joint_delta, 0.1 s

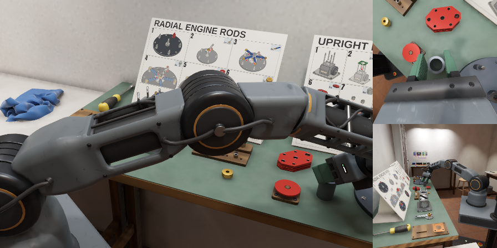R joints 34 63 46 41 91 61, 605 -221 64, 14 69 -71, 98 -20 0, 38. Torso joints 462. Base. Camera -5 -469 488, 57 66 -48, 76 -65 2

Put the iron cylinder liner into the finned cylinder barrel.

R500497499500503502496 B500500500
